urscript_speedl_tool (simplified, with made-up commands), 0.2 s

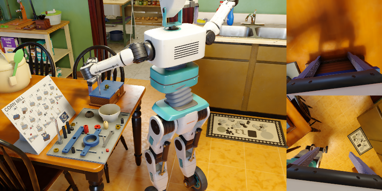R 307 517 1963, 0 100 0, 86 0 51, 128. L -369 953 1727, -2 100 1, 34 0 94, 111. Base. Camera 1732, -1 49 87, 100 3 0

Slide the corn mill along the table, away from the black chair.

right: speedl(in_tool([0.000, 0.000, 0.000, 0.00, 0.00, 0.00]), a=5)
right: rq_move(0)
left: speedl(in_tool([-0.058, 0.002, -0.001, -0.04, -0.01, -0.09]), a=5)
left: rq_move(35)
set_base([0.000, 0.000, 0.00])
